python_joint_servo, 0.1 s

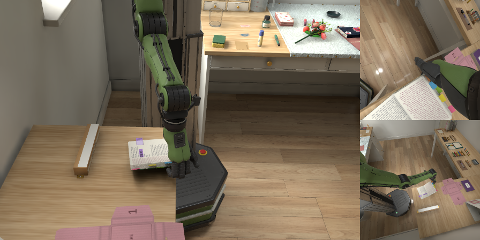R joints 30 4 49 -71 -12, 535 -219 53, -47 -16 -87, 87 9 -49, 0, tips 65 95 80, 23 80 105, 5 84 111, -13 79 106. Torso joints 891. Base. Camera 1324 -504 827, -75 29 -60, 34 94 3
arm.servo_j([0.529, 0.078, 0.851, -1.236, -0.203])
arm.gripper.move(0.000)
arm.move_thumb(0.065, 0.095, 0.080)
arm.move_index(0.023, 0.080, 0.105)
arm.move_middle(0.005, 0.084, 0.111)
arm.move_ring(-0.013, 0.079, 0.106)
torso.move(0.891)
base.move(0.000, 0.000, 0.000)

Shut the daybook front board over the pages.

arm.servo_j([0.490, 0.079, 0.946, -1.293, 0.117])
arm.move_thumb(0.065, 0.095, 0.079)
